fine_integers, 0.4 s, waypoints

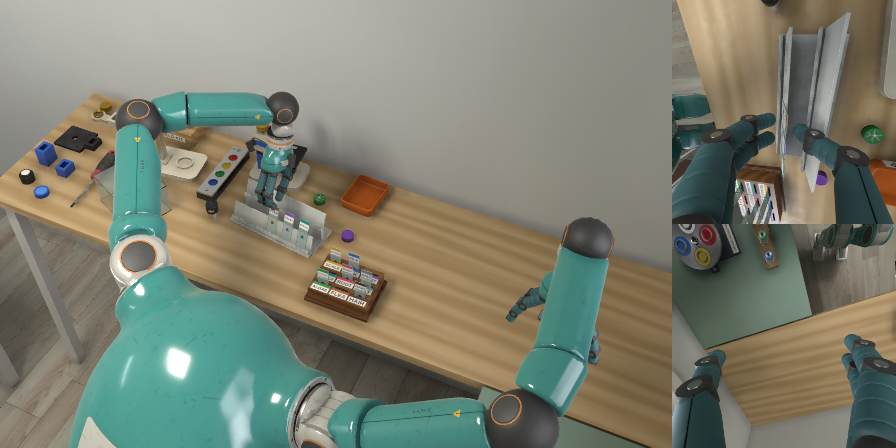R 435 -422 1080, 0 0 -100, 0 100 0, 126, tips 0 -75 146, 12 74 147, -12 74 147. L 497 288 906, -21 -3 -98, 97 11 -22, 19, tips 0 18 145, 12 -17 147, -12 -18 147. Base. Camera -382 -601 2140, 53 43 -73, 63 -77 1
43499,-42236,108012,18,31410,-5,12610,0,-7488,14559,1151,7362,14674,-1152,7362,14674,49687,28812,90575,-19856,-22360,2511,1850,0,1823,14546,1152,-1717,14681,-1151,-1757,14674,0,0,0

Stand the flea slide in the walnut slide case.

43471,-42218,108036,17,31408,3,12610,0,-7487,14560,1152,7361,14675,-1151,7361,14675,49456,28779,88267,-19339,-21784,3475,355,0,1036,14546,1152,-812,14687,-1152,-984,14676,-2,9,0
